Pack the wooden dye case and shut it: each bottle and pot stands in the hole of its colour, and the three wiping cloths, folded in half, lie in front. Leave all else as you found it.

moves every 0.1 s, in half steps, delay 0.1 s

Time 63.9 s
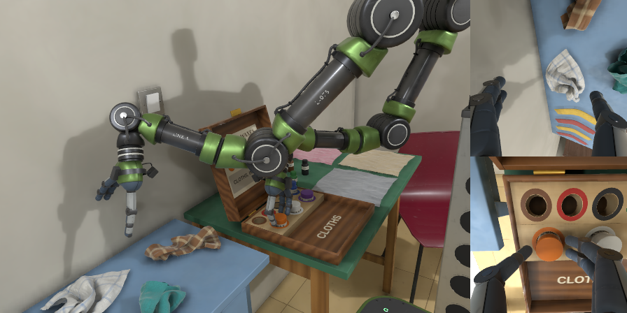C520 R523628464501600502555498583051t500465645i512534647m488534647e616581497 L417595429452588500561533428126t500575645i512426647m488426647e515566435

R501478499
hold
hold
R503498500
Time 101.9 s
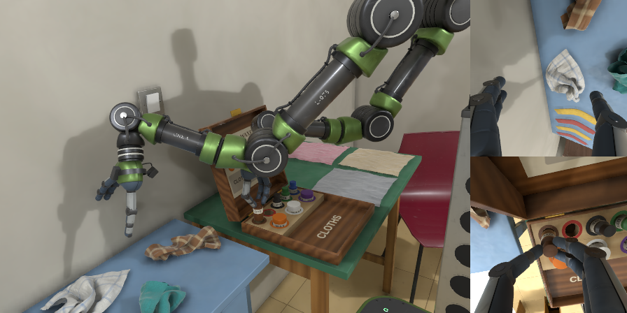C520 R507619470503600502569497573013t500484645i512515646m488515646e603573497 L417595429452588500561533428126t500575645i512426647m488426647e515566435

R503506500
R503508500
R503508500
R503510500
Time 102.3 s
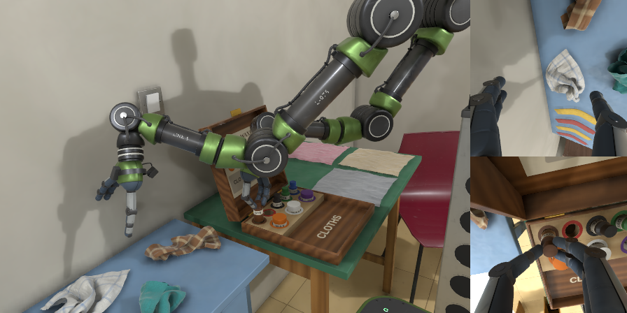C520 R507620470503600503569496572013t500484645i512515646m488515646e603573497 L417595429452588500561533428126t500575645i512426647m488426647e515566435

R503510500
R503512500
R503514500
R503514500
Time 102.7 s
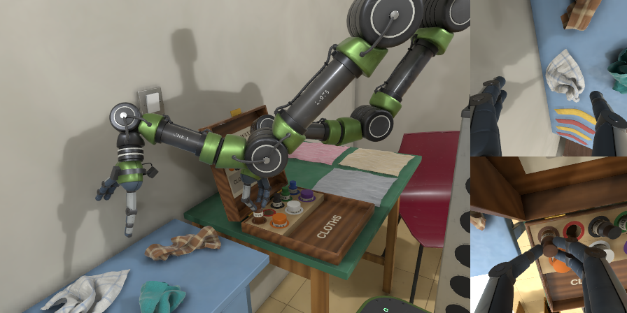C520 R507622470503600503569496572013t500484645i512515646m488515646e603573497 L417595429452588500561533428126t500575645i512426647m488426647e515566435

R503514500
R503512500
R506512500
R503510500
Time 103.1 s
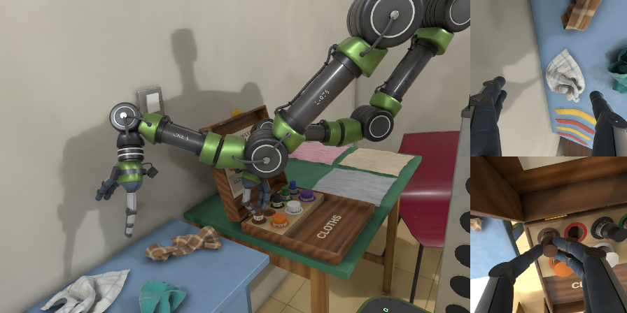C520 R507625470503600503569496572013t500484645i512515646m488515646e603573497 L417595429452588500561533428126t500575645i512426647m488426647e515566435

R503506500
hold
hold
Rt500506498i500493497m500493497
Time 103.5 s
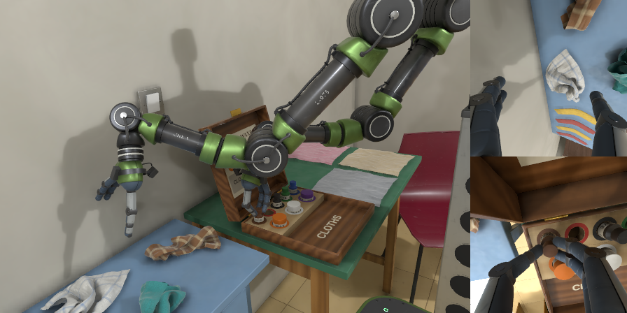C520 R507626470503600503569496572013t500484645i512515646m488515646e603573497 L417595429452588500561533428126t500575645i512426647m488426647e515566435

Rt500502499i500498499m500498499
Rt500499500i500501500m500501500
Rt500498500i500502500m500503500
Rt500497500i500503500m500504500
Rt500496500i500504500m500504500
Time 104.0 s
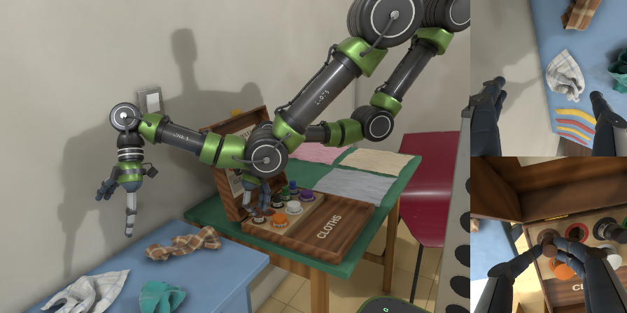C520 R507626470503600503569496572018t500482645i512517646m488517646e603573497 L417595429452588500561533428126t500575645i512426647m488426647e515566435

Rt500496500i500505500m500505500
hold
Rt500498500
R503492500
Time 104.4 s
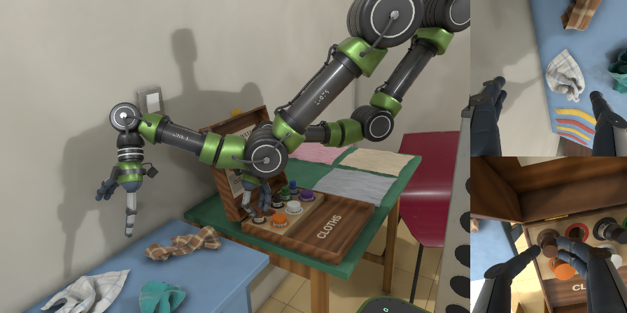C520 R507626470503600503569496572026t500478645i512521646m488521646e603573497 L417595429452588500561533428126t500575645i512426647m488426647e515566435

R503484500
R503472500
R503466500
R503466500
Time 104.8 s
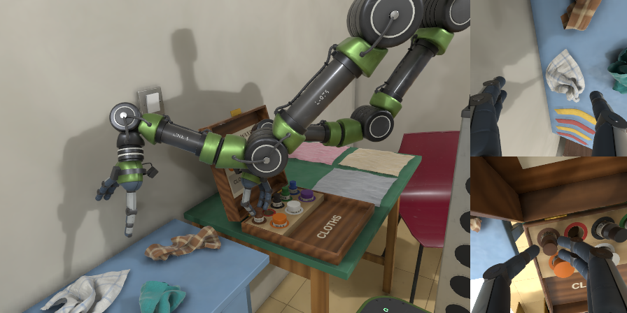C520 R507623470503600503569496572027t500477645i512522646m488522646e603573497 L417595429452588500561533428126t500575645i512426647m488426647e515566435

R503472500
R503482500
hold
hold
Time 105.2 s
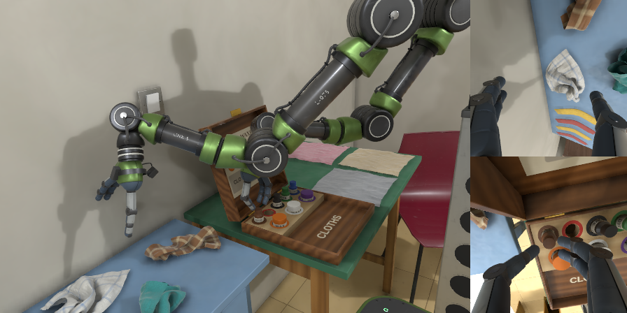C520 R507619470503600503569496572027t500477645i512522646m488522646e603573497 L417595429452588500561533428126t500575645i512426647m488426647e515566435

hold
R508496503
R514492506499500501500
R527484513
R538478522497500503500t500499500
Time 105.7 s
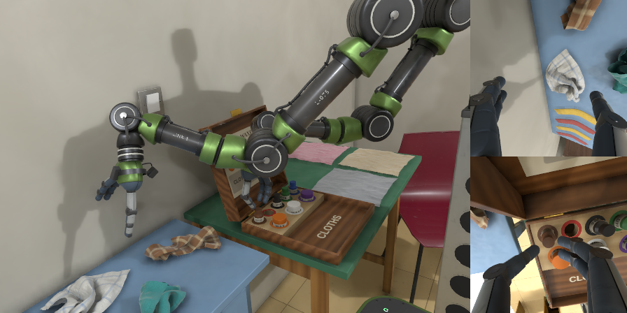C520 R508619470503600502569496572027t500477645i512522646m488522646e604574497 L417595429452588500561533428126t500575645i512426647m488426647e515566435

R552472533497498506500
R564474546497498506500
R574478559499498504500
R580482568499498504500
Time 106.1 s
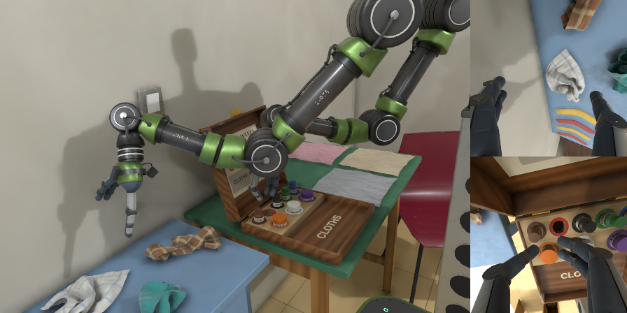C520 R517614476500600501568500573028t500477645i512522646m488522646e614580501 L417595429452588500561533428126t500575645i512426647m488426647e515566435

R582486573501496504500
R585490576501496504500
R584492578503494503500
R585494579
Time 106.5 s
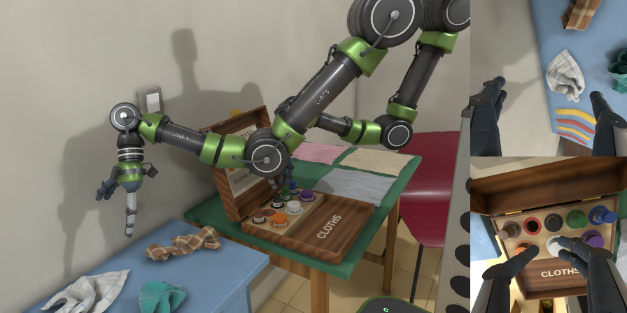C520 R530612489497600501567502574028t500476645i512522646m488522646e627586506 L417595429452588500561533428126t500575645i512426647m488426647e515566435

R582494579503496503500
R582494579501496504500
R575494580504494504500
R564496583508492503500
